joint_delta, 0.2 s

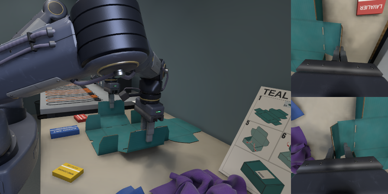R joints 34 58 61 94 -69 75 48, 503 -173 83, 0 7 -100, 0 100 7, 28. L joints 0 39 0 94 -21 49 14, 505 206 84, 0 -7 -100, 0 100 -7, 2. Torso joints 509. Base. Camera 216 -674 350, 47 85 -23, 88 -47 4

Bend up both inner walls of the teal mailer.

R515473519497526514478505 L510472506492509534478528 B500500500
